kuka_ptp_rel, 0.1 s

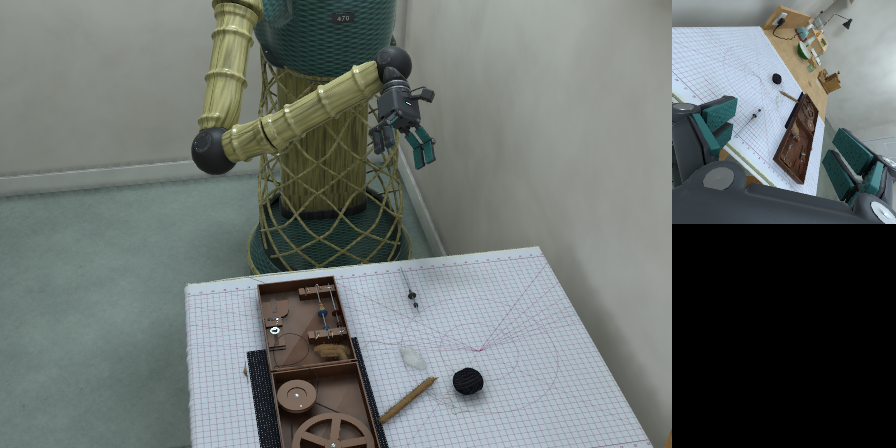R joints 49 18 125 120 -3 100 19, 763 33 245, 88 -5 -47, 25 -79 56, 112. Torso joints 638. Camera 2180 -367 1211, -78 14 -62, 17 99 1

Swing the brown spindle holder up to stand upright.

PTP_REL {A1 2.77, A2 2.96, A3 -1.20, A4 -1.27, A5 5.90, A6 -0.78, A7 -1.03}
SET_torso({t1 0.9})
